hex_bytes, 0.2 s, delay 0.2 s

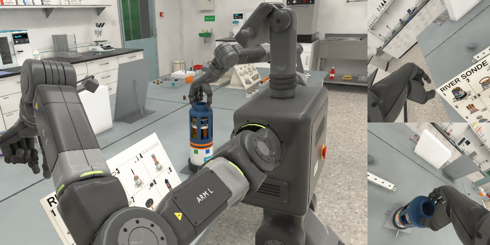R 56 345 1132, 0 100 -1, -77 1 64, 48, tips 13 16 124, 21 80 125, 4 79 125, -13 74 121, -27 76 109. L -302 294 546, 0 100 0, 85 0 -52, 9, tips 15 -30 124, 15 -65 125, 6 -43 74, -10 -40 66, -22 -39 60. Base. Camera 626, -1 34 94, 100 3 0

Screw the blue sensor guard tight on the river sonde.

80880180180E80CD2AA828008008008008008008008008008008008008008008007F5800804800800800E6C800800800800800800800800800800800800800800800800800800
